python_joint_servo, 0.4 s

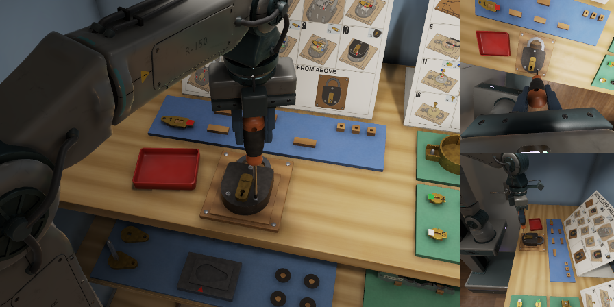R joints 6 -5 -15 106 -1 79 141, 386 -138 1064, 0 0 -100, 31 -95 0, 31. Torso joints 383. Camera -93 -257 1584, 63 21 -75, 25 -97 -6
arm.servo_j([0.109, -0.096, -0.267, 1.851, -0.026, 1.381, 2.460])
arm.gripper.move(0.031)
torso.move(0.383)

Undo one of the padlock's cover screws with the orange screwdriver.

arm.servo_j([0.074, -0.086, -0.304, 1.848, -0.026, 1.375, 1.693])
arm.gripper.move(0.000)
